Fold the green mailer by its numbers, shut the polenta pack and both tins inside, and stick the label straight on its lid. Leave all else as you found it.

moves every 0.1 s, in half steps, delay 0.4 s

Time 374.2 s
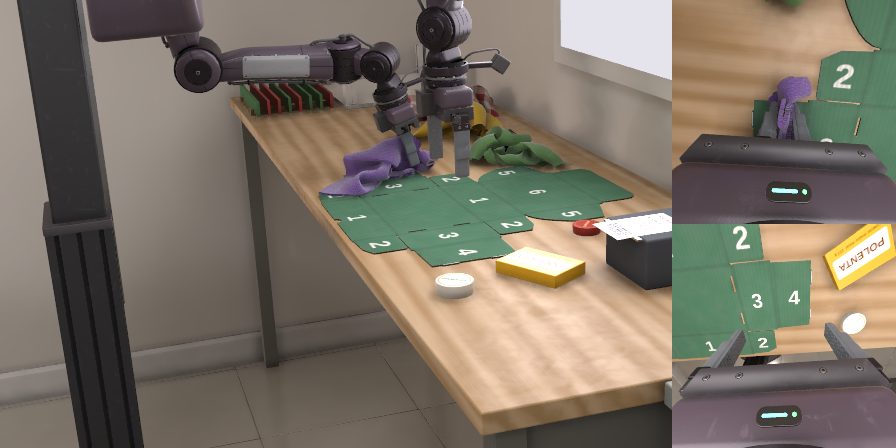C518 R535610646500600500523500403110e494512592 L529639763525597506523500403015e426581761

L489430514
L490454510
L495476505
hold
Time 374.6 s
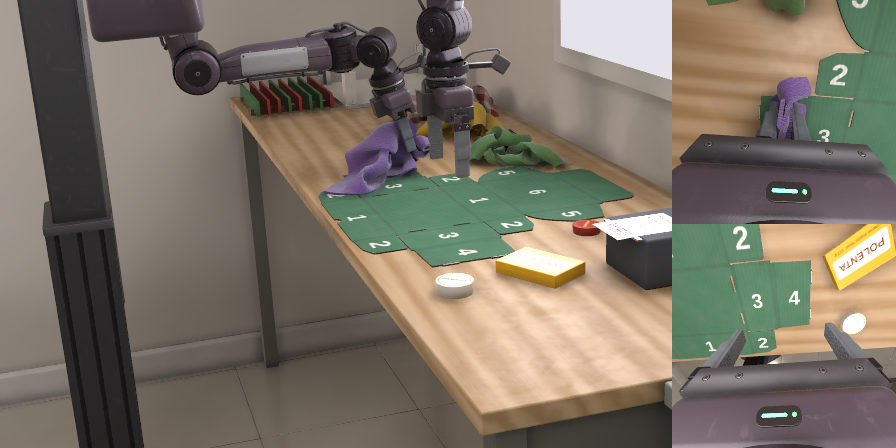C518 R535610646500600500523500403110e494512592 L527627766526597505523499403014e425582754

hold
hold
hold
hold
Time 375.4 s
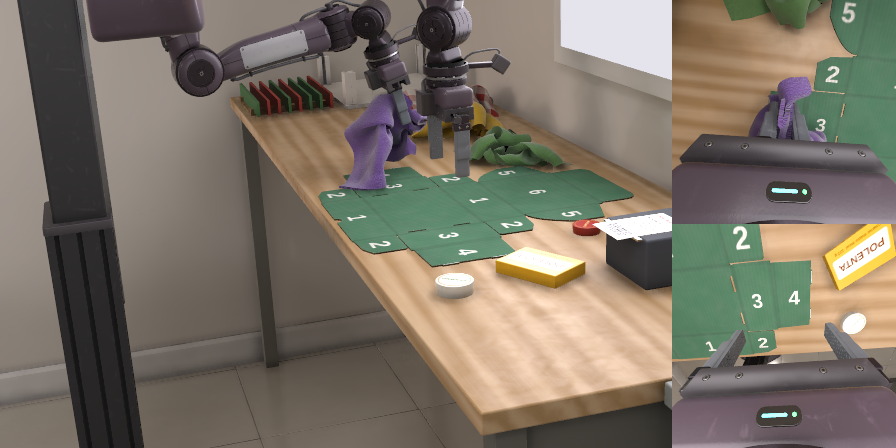C518 R535610646500600500523500403110e494512592 L526619767525597505523500403014e426582752

hold
hold
hold
L503474507505500483500
L505444517510498468500
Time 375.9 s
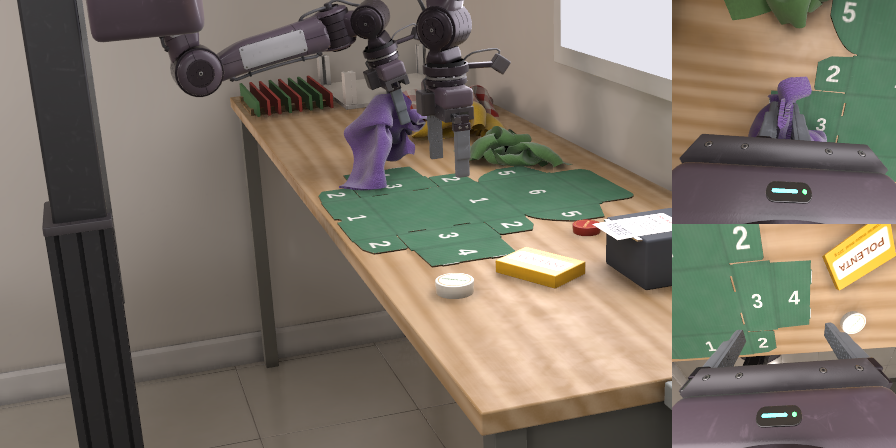C518 R535610646500600500523500403110e494512592 L526619767525597505523500403014e426582751

L496420531515494462500
L484406546519488464500
L471410559521486472500
L456426570519484482500
L440454579515484491500
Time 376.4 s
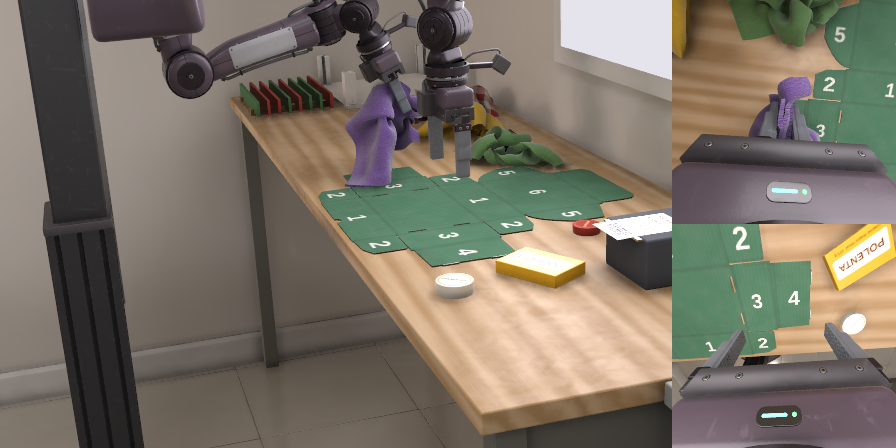C518 R535610646500600500523500403110e494512592 L526608771543589513525502403014e417583758

L426478583512486500500
L420492583513486504500
L420498583511486504500
L423504584509488504500
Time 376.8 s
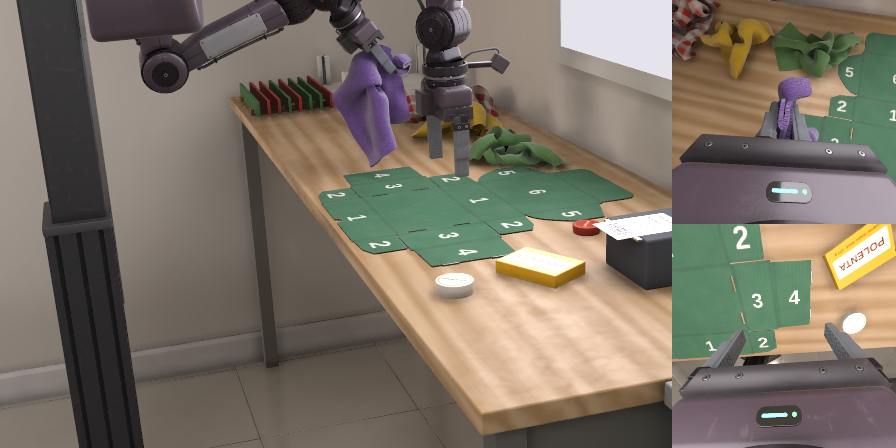C518 R535610647500600500523500403110e494512592 L517592786554579529536510407014e404581769

L428518579507488507500
L454552558502494510500e474490515
L484584536494500511500e493490528
L518598521490502512500
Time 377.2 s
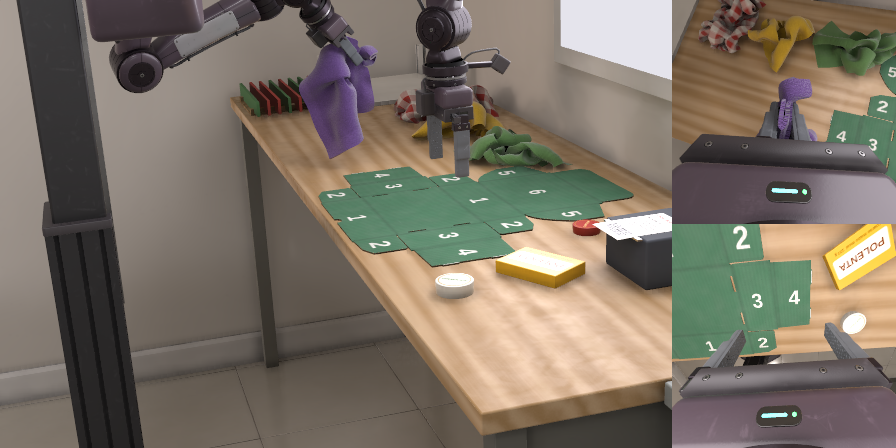C518 R535610647500600500523500403110e494512592 L503592802549578539543517411014e394580768

L543598512490502512500
L557592509490502512500
L565586508490504510500
L568582505490506510500
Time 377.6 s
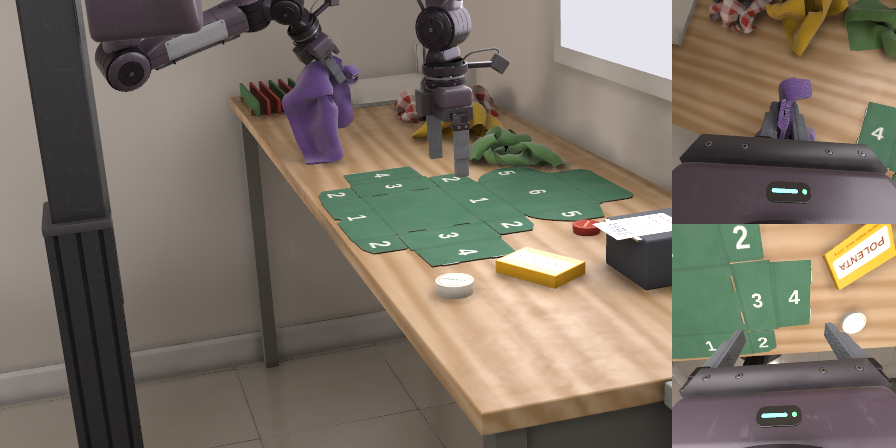C518 R535610647500600500523500403110e494512592 L497609814542583538544519412014e390578769

L565578502488506511500
L551560500489504508500
L532538498493504505540
L514518497496504503540
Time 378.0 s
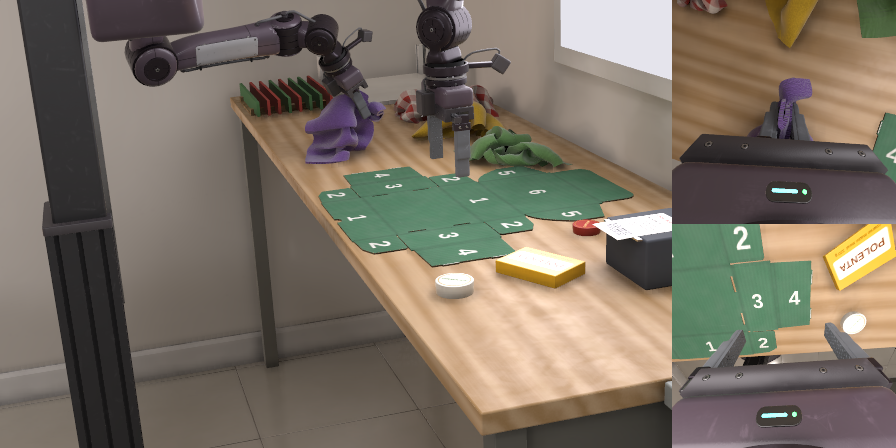C518 R535610647500600500523500403110e494513592 L509627816535588531540516410014e401578775

L503506495498502500540
L497500496500500500540
L500498500500500500539
hold
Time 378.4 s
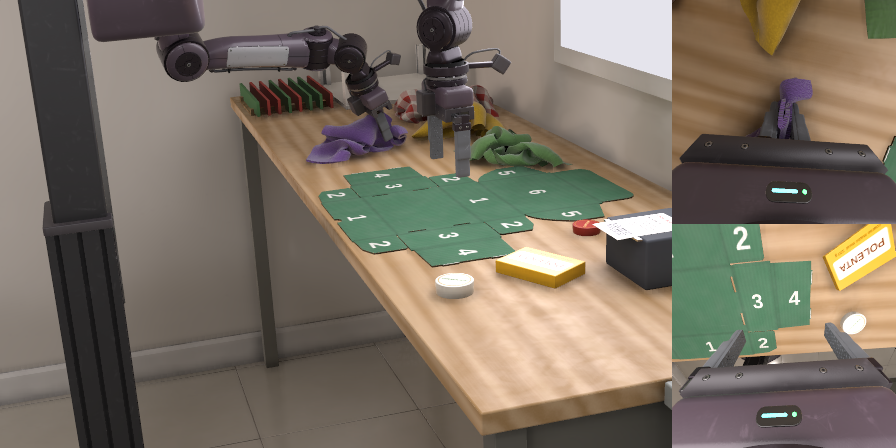C518 R536610647500600500523500403110e494512592 L519638816531592525537513408014e416577777

hold
hold
hold
hold
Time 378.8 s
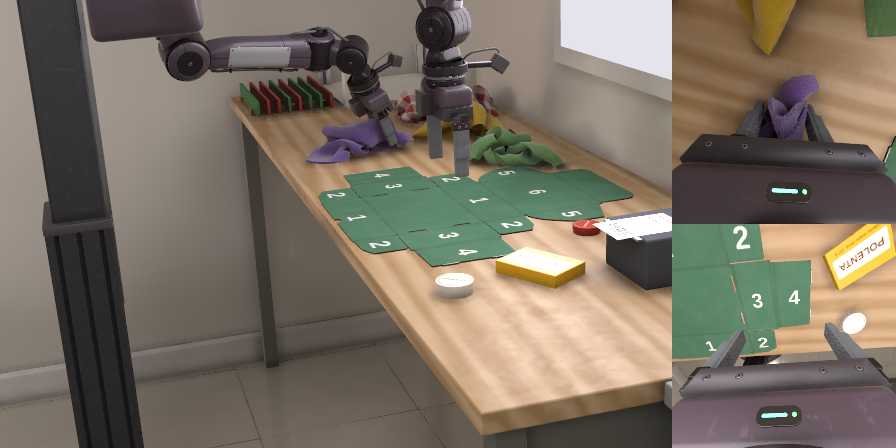C518 R535610647500600500523500403110e494512592 L519639816530592525536513408054e417577777

hold
hold
hold
hold
L496492499
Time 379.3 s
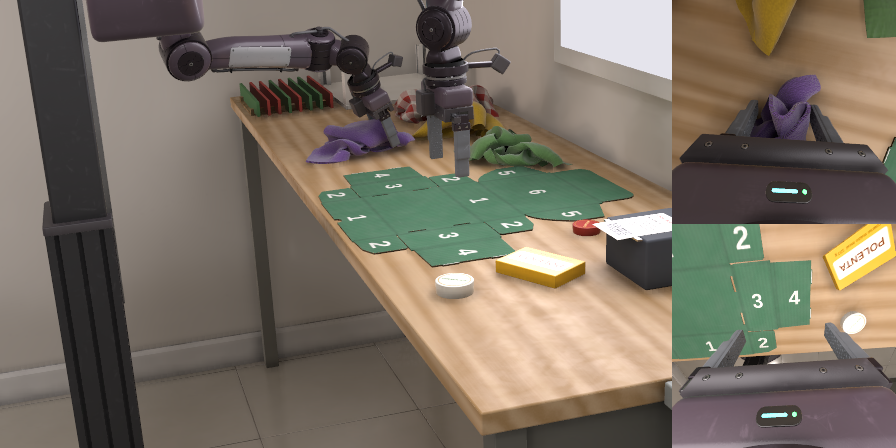C518 R535610647500600500523500403110e494512592 L519639816530592525536513408070e417577777

L489460494503500495500
L481428487504500491500
L477416484504502489500
L477420486502502489500
L486452492501500494500
L496486499
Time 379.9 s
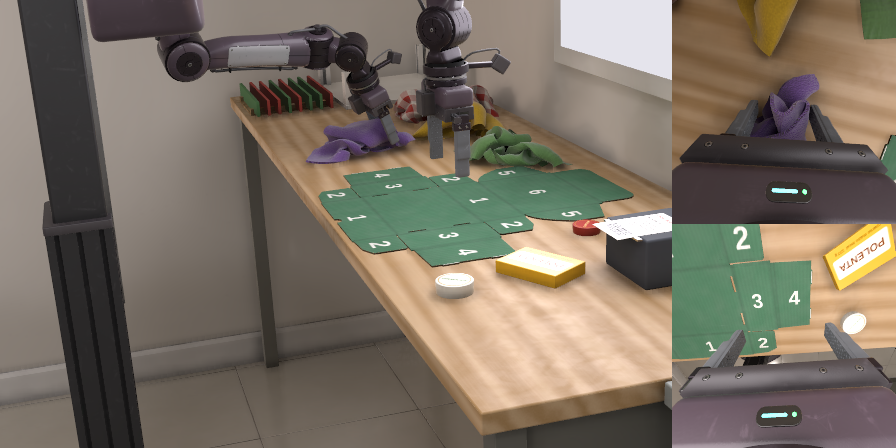C518 R536610647500600500523500403110e494512592 L519635816532591525537513408070e415578777

hold
hold
L498498500
hold
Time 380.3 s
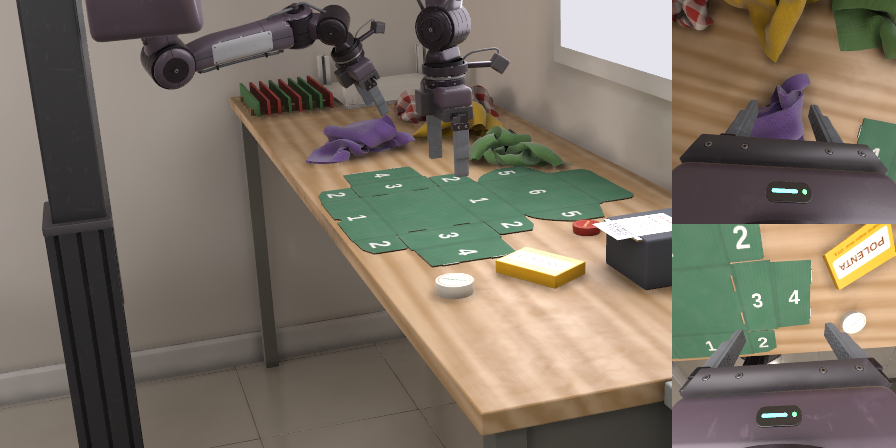C518 R535610646500600500523500403110e494512592 L515620813538588527537512408070e410580772

L497496496
hold
hold
hold
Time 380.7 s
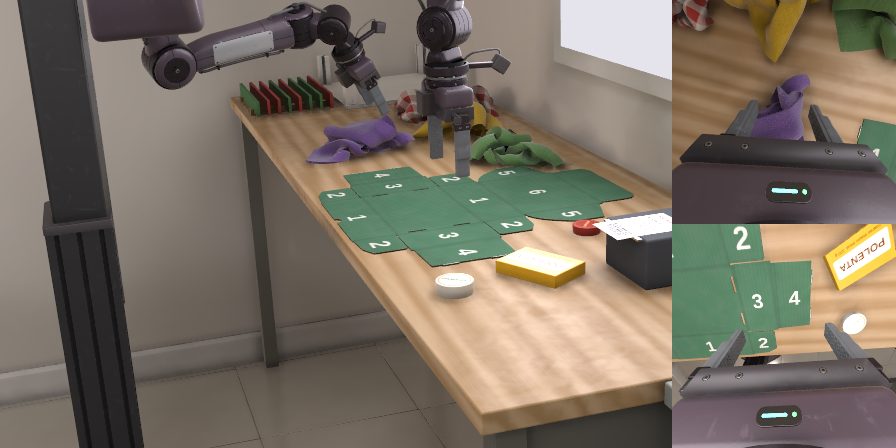C518 R535610647500600500523500403110e494512592 L515620813538588527537512408070e410580772

L498498500
hold
R489498508504490499500 L508496486499506496497
R476498523510474498500 L525494461498514492500
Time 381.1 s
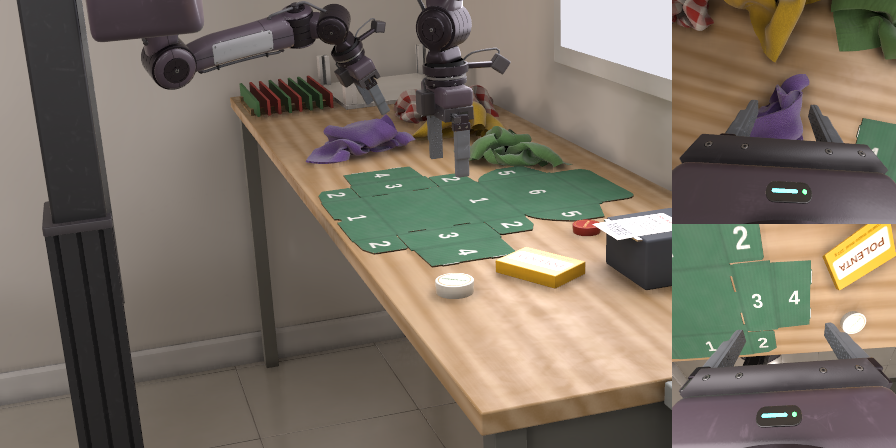C518 R535610647500600500523500403110e494512592 L515620813538588527537512408070e410580772

R461498538516458497492 L540490433499524486500
R448498549522446496500 L554486410499532482500
R440498556525440493500 L558486397496536480487
R434498562526438489500 L554484392496538480500
R434498562527438483493e477504476 L548484389496538480494e513502493
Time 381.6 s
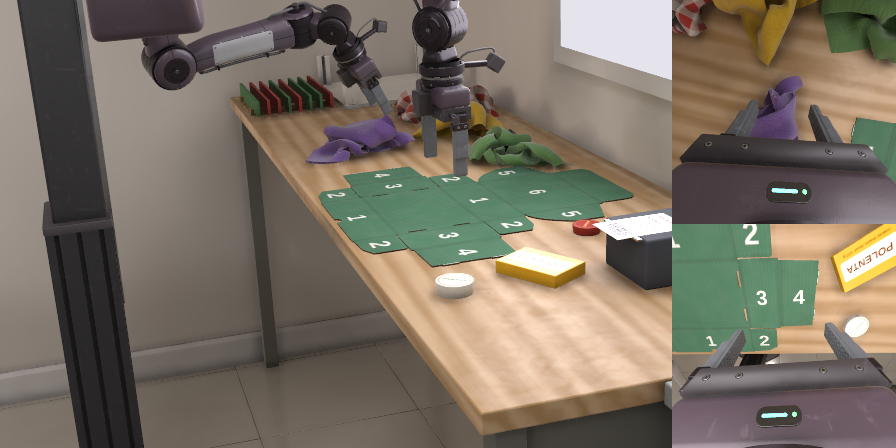C518 R532610650500600505536505407110e492513590 L519619807544587523530510405067e410580771

R432498560528440478500e473504475 L542486388495540483500e515502495
R430496558527442472495e470508473 L535488385495540485493e520502490
R427496555524444467500e471512475 L530490382495540485500
R430496548521448459495e472510479 L524492381495540487492
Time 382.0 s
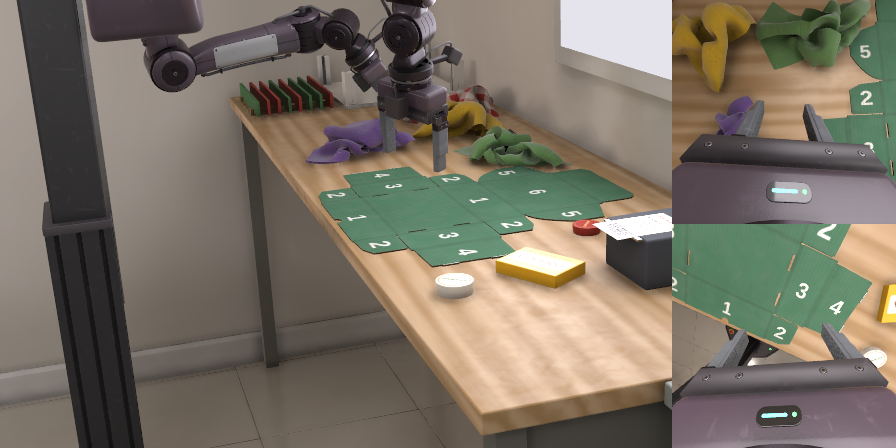C518 R521610661501598521570515430102e489514586 L530617787558581510508506400054e411581769

R431498542514450455500e473516479 L516494381498542490500
R433516531505452450492e484524493 L509498380498544492492
R437548520494456448500 L503502379497544493500
R447560508487464454500 L495506381497544496491
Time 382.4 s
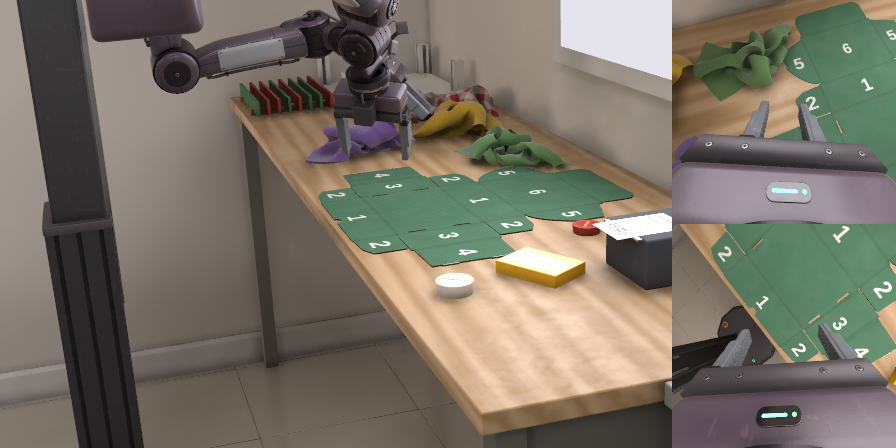C518 R506609674506591541595507470093e482516580 L538614761567573488478503402041e414582766

R461548499486476468500 L489512382500546500500
R479530498488486482500 L482516383501548504484
R490512500494494491500 L474522385503550507500
L472524406504544509500
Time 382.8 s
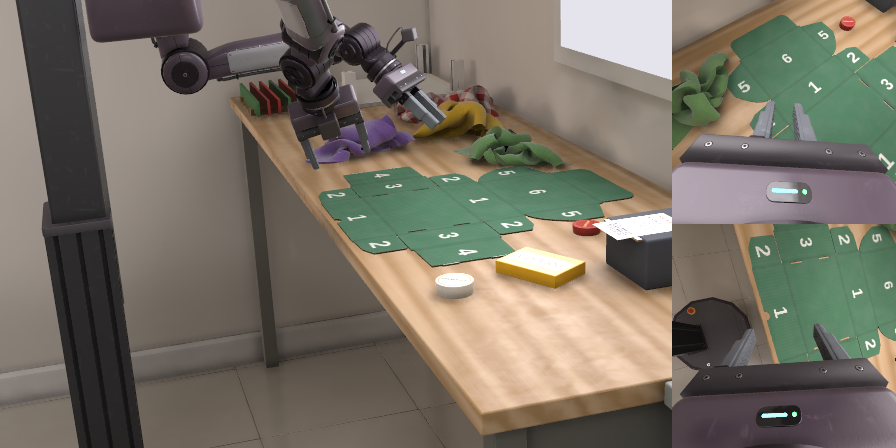C518 R492614682522584549596472506080e479521578 L541614734564568464448504415025e420582763

L476522437504532509500
L483516467503518506500
L492508489
hold
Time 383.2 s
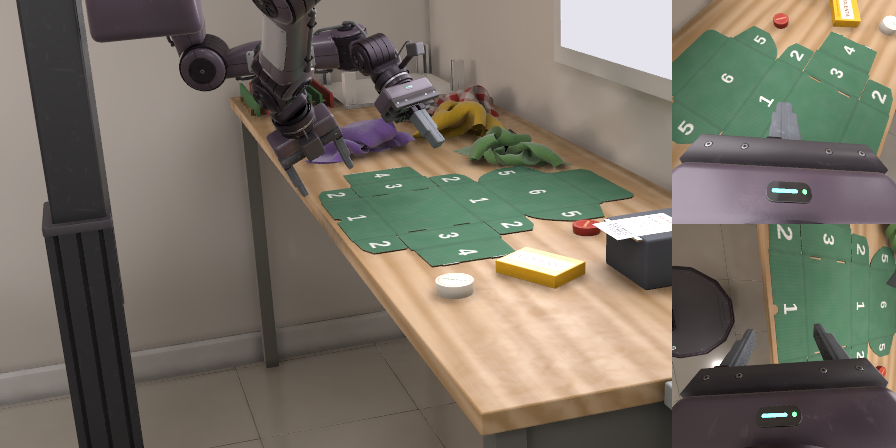C518 R486621681530584545588458521080e480527581 L537619705542571443418503443000e434579759

hold
hold
hold
hold
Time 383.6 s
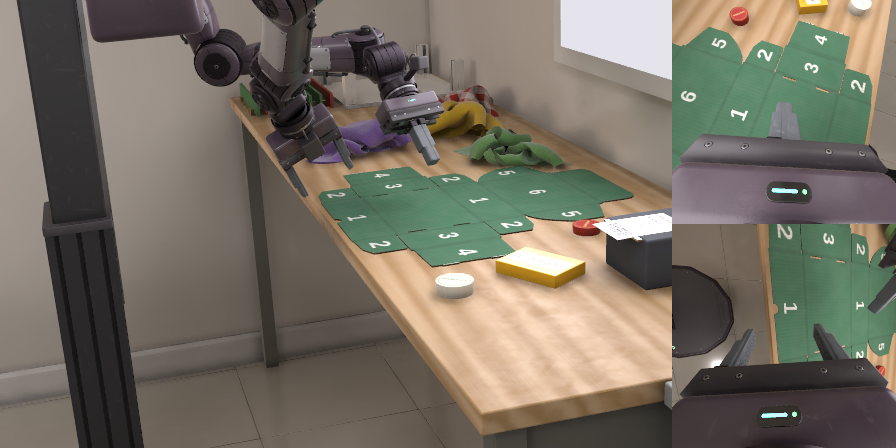C518 R487621681530584545588458521080e480527581 L534622698533573440412501453000e437578757

L498500502
R496498501 L499500504
hold
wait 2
R496504501e495508497 L498502500
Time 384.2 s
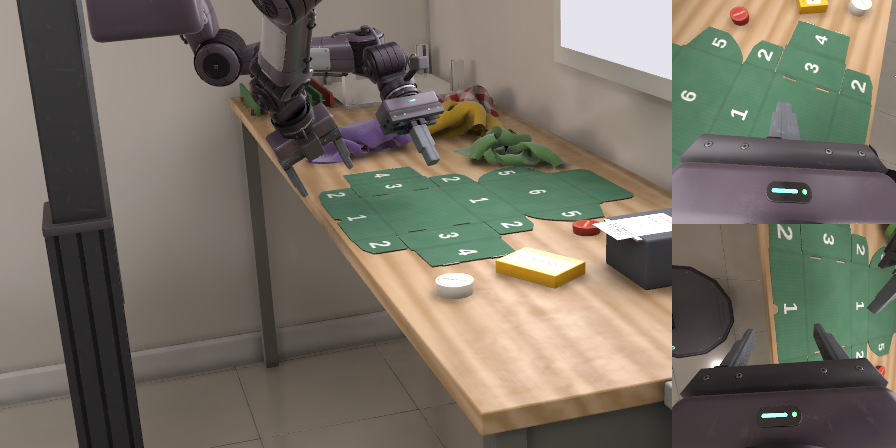C518 R487621681530584545588458521080e480527581 L534622698533573440412501453000e438578757

R498518500e498520498 L498516500e505516495
R498534500e502534502 L496532501e505532495
R498542502e503542504 L496544501e504540497
R496544503e503544504 L498544502e504540499
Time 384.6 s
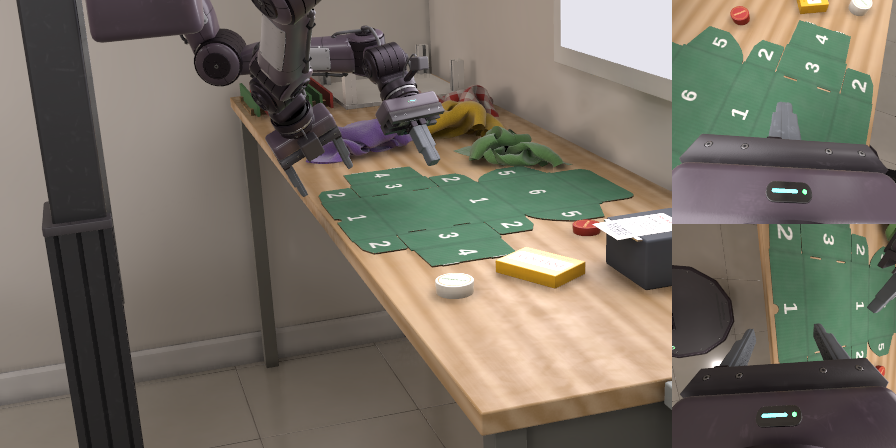C518 R486622681530584545588458521080e480528581 L534623699533573440412501452000e438578758

R496540503e500542502 L498540502e506538499
R496530501e500534498 L498528502e506536499
Re500516498 Le506520499
hold
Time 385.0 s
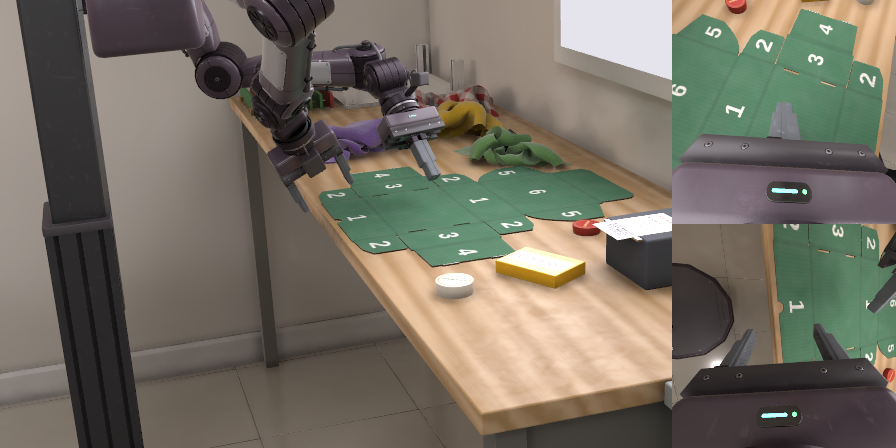C518 R487629681530584545588458521080e480534581 L534630699533573440412501453000e437584757

L496498501
hold
hold
L498518500500502500500
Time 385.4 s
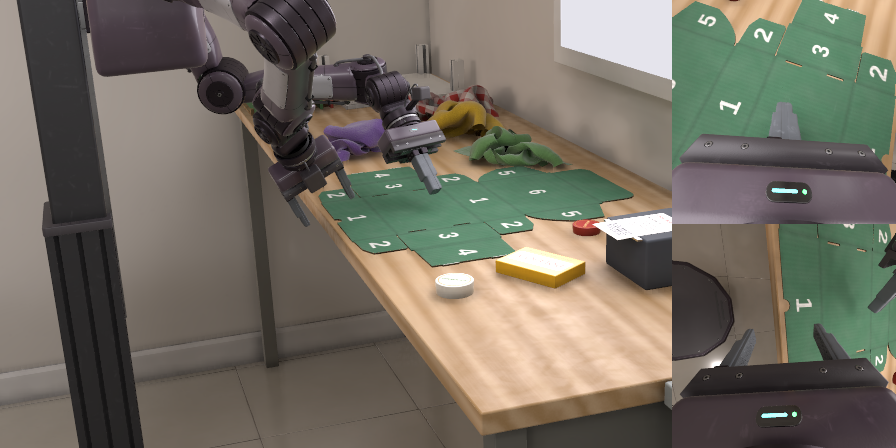C518 R486634681530584545588458521080e480541580 L535635699533573440412501452000e438591757

L500536500
L498534502
L496526503498500500500
L496520503
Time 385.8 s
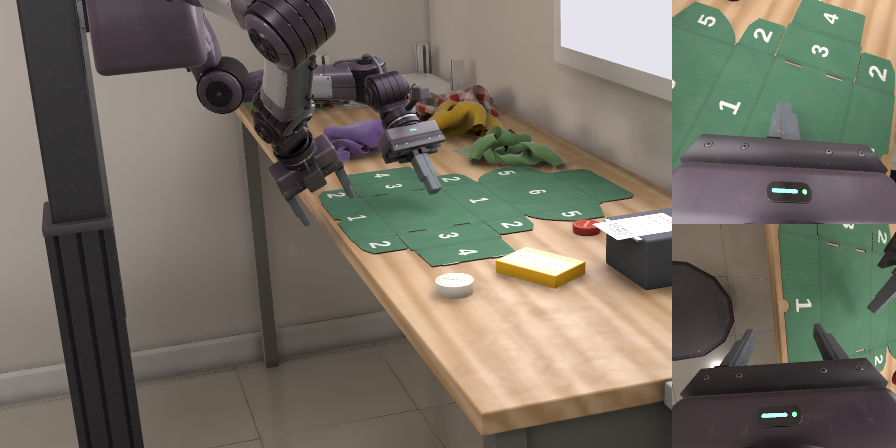C518 R486634681530584545588458521080e480541581 L534636699533573440412501453000e437591757

L494518501
L485520499
L473520495
L453520491
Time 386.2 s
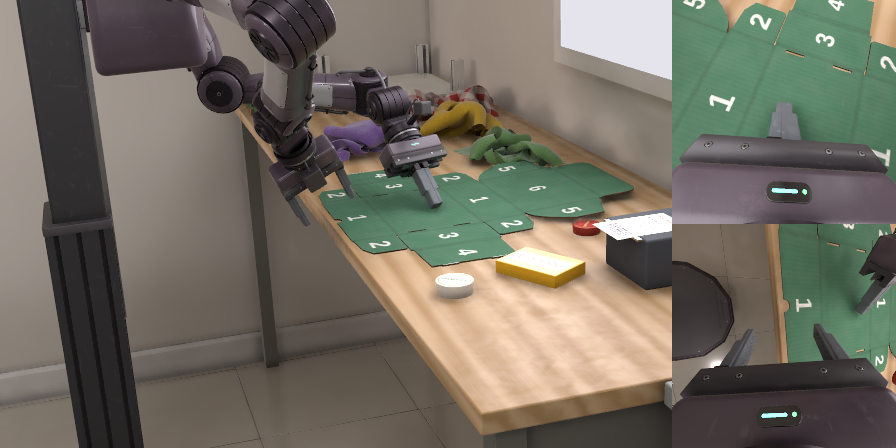C518 R486634681530584545588457521080e480541581 L535642699533572439411501453000e438591757

L440520487
L447520490
L460520491
L473520495
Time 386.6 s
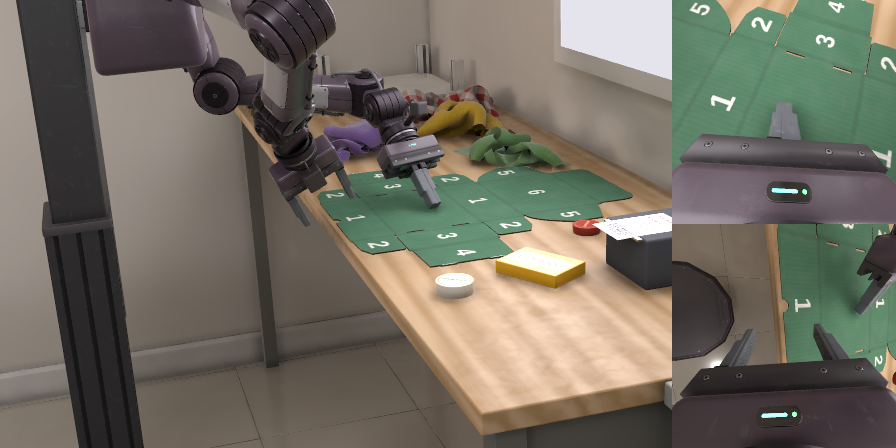C518 R487635682530584545588458521080e480541581 L533642698534571439412502453000e436592757

hold
hold
hold
R515524505500502500500 L485524499
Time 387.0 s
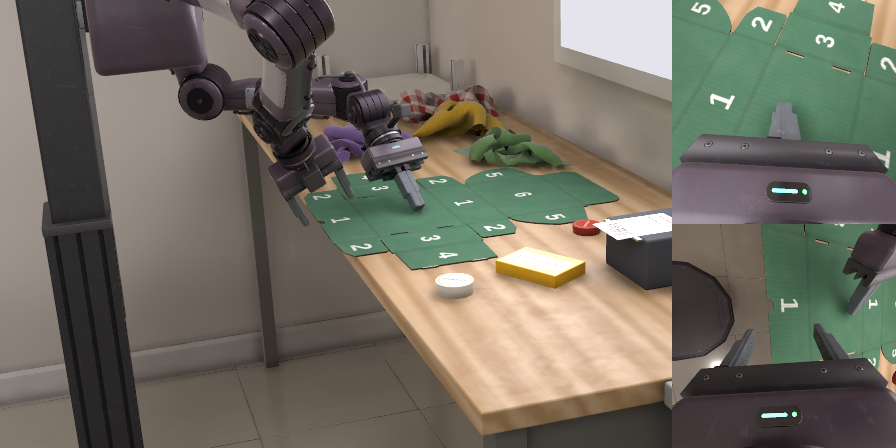C518 R486635681530584545588458521080e480541581 L526642697535571439412502452000e428594758

R530548508500504500500 L485528499
R530548508 L485530499
R523536506
R517522503
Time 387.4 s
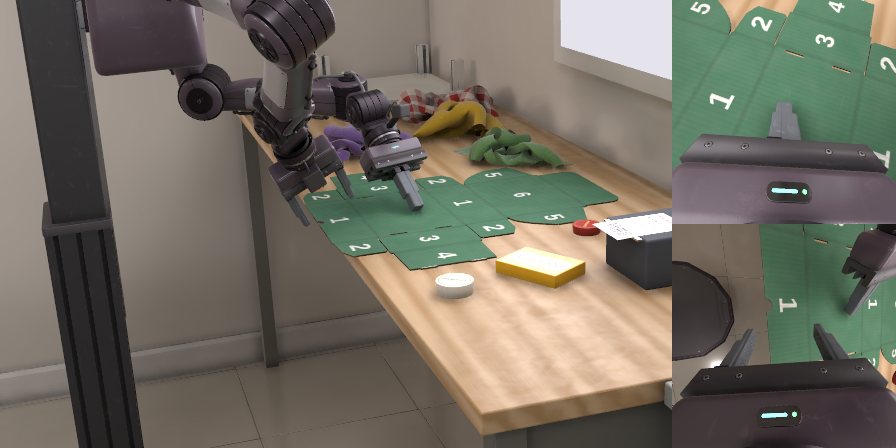C518 R488637682530584545588457520080e481542582 L526642697535571439412502452000e428594758

R515506503
R511490502
R506478501500500500490
R506470501
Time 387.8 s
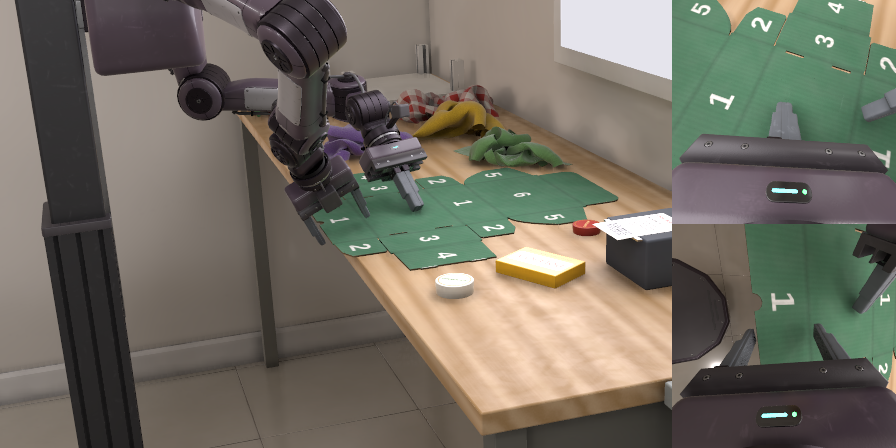C518 R493645683531584545589458519080e484545586 L526642697535571438412502453000e428594758

R509468502500500500472
R513470504500500502500
R522472506501502504461
R538480509498502509500
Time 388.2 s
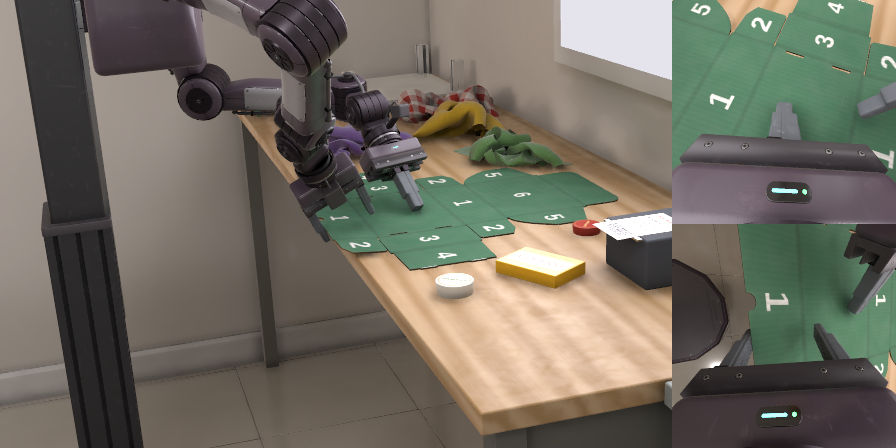C518 R495642683530584545589458519080e484545586 L526642697535571438412502453000e428594758

R543492512495500517476e531482523 L485530497
R536502509493500528500e537484534
R528506507492502534493e538488539
R517506503490502541500
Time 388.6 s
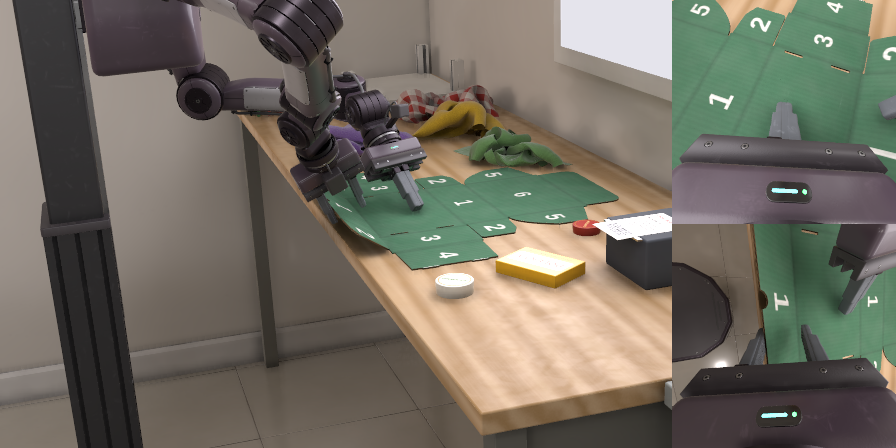C518 R496636684525586544591463520037e484541585 L526642697535571439412503453000e429594758

R508504500490500541483
R504500499493500526500
R500502500
hold
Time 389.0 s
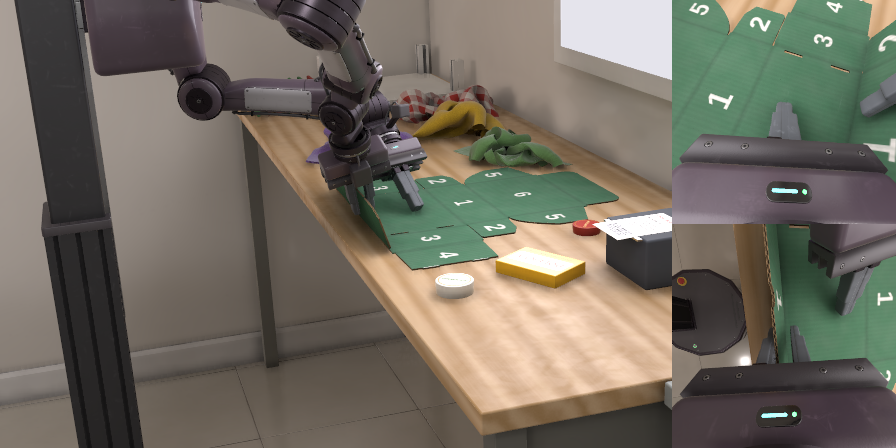C518 R502637685503592539597488521017e492538592 L526642697535571439412502453000e429594758

hold
L485484517
L487442537502496510500
R498502498 L509416559489478514500
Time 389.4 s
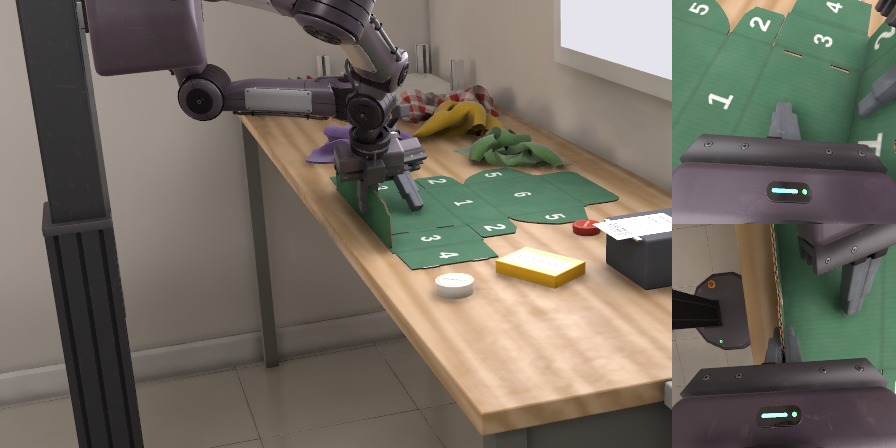C518 R503637685493593537598499521002e495538595 L526642697535571438412502453000e428594758

R495502497 L521426577477460527515
R482500491 L533450585466446537500e522488518
R466498484 L541472588461436540523e518488521
R460494481 L541484588457432543500e512488528
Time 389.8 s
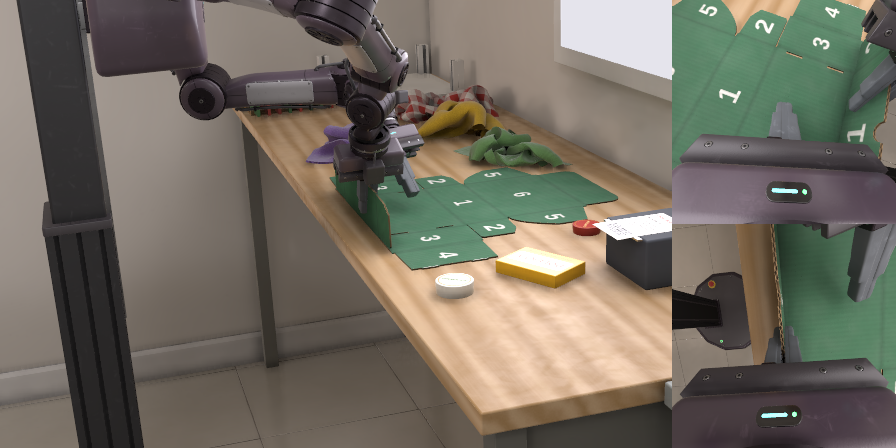C518 R503637685493593537598499522002e495538595 L526632704534572439416495447000e429594760

R460488483501500504500 L541486588457430543519e515488524
R471478487505498503500 L542488590458430545500
R486466492509500504500 L544490589458430545508
R495458497511500504500 L543496587457428543500
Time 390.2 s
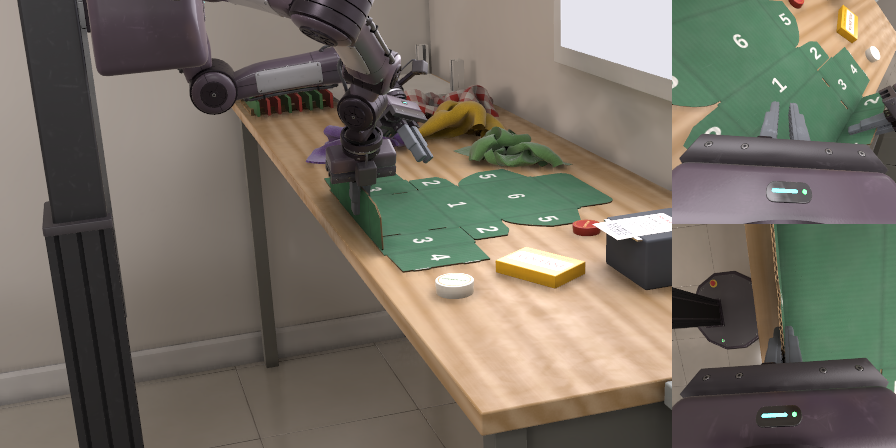C518 R498637683493593537598499521002e493537593 L533625721541566437448460424020e431592763

R500460498511500504500 L545508583461432542504
R498476498 L541540563470448532500
L539566541478464523500
L526568519490480512500
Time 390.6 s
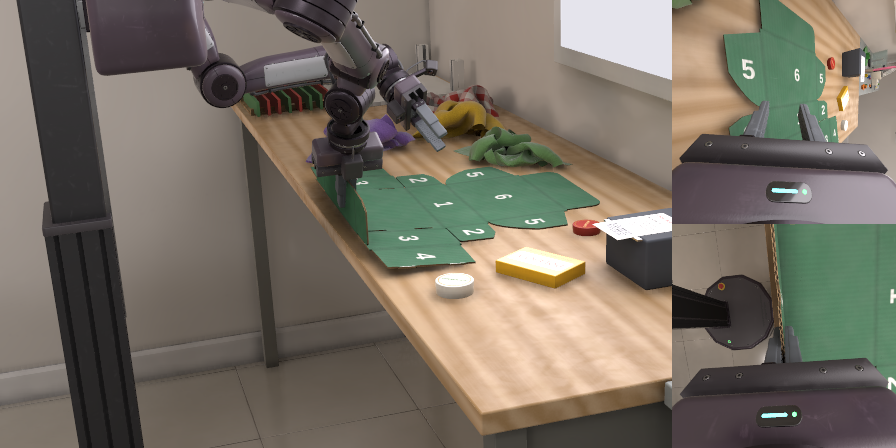C518 R494631680491591540598500521002e489535587 L543623741552562441509428431040e435590766

L516548501498494502500
R498498500502500502500 L518524478499502496500
L526506464499506494500
L525498463500512490500
